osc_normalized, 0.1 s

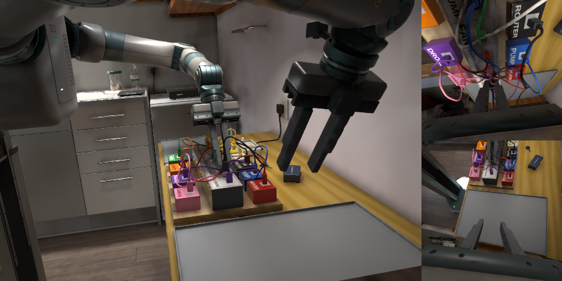R 561 -375 210, -18 39 -90, 98 4 -18, 46. L 497 -59 114, 0 -58 -81, 100 0 0, 14. Base. Camera 334 -862 400, 16 95 -26, 98 -18 -6

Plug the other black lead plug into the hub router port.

[0.000, 0.000, 0.000, 0.000, 0.000, 0.000, 0.28, 0.002, -0.001, -0.017, 0.000, 0.000, 0.000, 0.99, 0.000, 0.000, 0.000]
